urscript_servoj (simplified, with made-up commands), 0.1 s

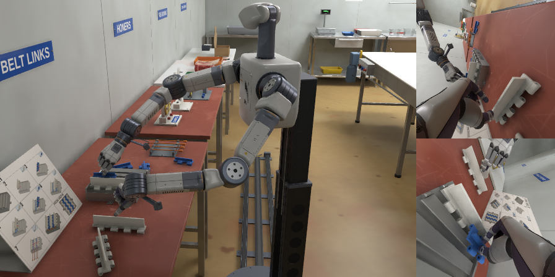R joints 74 21 -102 65 61 -20 -19, 724 -57 94, 52 -15 -84, 32 95 3, 0, tips 15 37 124, 17 54 125, 6 44 67, -10 42 60, -21 40 55. L joints 40 27 -22 57 -97 74 53, 667 240 77, 58 -20 -79, 32 95 0, 9, tips 15 -29 124, 15 -64 125, 7 -43 74, -10 -40 66, -21 -39 59. Torso joints 878. Base. Camera 610 1558 848, -19 -91 -36, -98 20 0
right: servoj([1.2921, 0.3724, -1.7758, 1.1272, 1.0728, -0.3549, -0.3231])
right: rq_move(255)
right: set_thumb([0.015, 0.037, 0.124])
right: set_index([0.017, 0.054, 0.125])
right: set_middle([0.006, 0.044, 0.067])
right: set_ring([-0.010, 0.042, 0.060])
right: set_little([-0.021, 0.040, 0.055])
left: servoj([0.6918, 0.4707, -0.3830, 0.9916, -1.6941, 1.2862, 0.9204])
left: rq_move(231)
left: set_thumb([0.015, -0.029, 0.124])
left: set_index([0.015, -0.064, 0.125])
left: set_middle([0.007, -0.043, 0.074])
left: set_ring([-0.010, -0.040, 0.066])
left: set_little([-0.021, -0.039, 0.059])
set_torso([0.878])
set_base([0.000, 0.000, 0.0000])

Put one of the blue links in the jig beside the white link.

right: servoj([1.2580, 0.3713, -1.7417, 1.1267, 0.9574, -0.3618, -0.2379])
right: set_thumb([0.016, 0.041, 0.123])
right: set_index([0.017, 0.050, 0.124])
left: servoj([0.6921, 0.4704, -0.3831, 0.9907, -1.6940, 1.2864, 0.9201])
left: rq_move(230)
set_base([0.000, 0.000, 0.0001])
